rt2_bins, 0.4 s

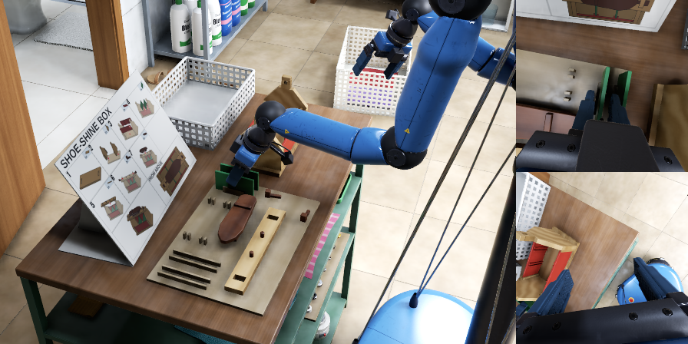R 398 -186 201, 42 4 -91, -56 -78 -29, 94. L 544 265 62, 41 9 -91, 21 -98 0, 25. Base. Camera -273 1386 1152, 44 -66 -61, -83 -56 1

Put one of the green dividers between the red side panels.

0 128 128 128 128 128 128 0 128 128 128 128 128 128 255 128 128 128
